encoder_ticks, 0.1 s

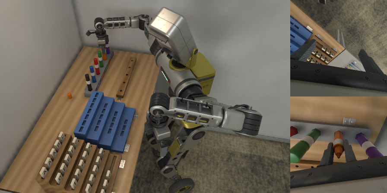R joints 119 99 -116 88 -94 92 2, 310 -589 115, -1 0 -100, -21 -98 0, 25. L joints 12 126 15 113 134 -98 28, 290 342 361, 0 0 -100, 0 100 0, 110. Torso joints 432. Base. Camera 498 795 1159, -22 -63 -74, -94 33 0
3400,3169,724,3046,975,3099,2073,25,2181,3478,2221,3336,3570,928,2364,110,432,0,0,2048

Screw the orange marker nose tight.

3434,3174,697,3042,973,3101,2397,17,2182,3477,2220,3337,3569,929,2364,110,432,0,0,2048
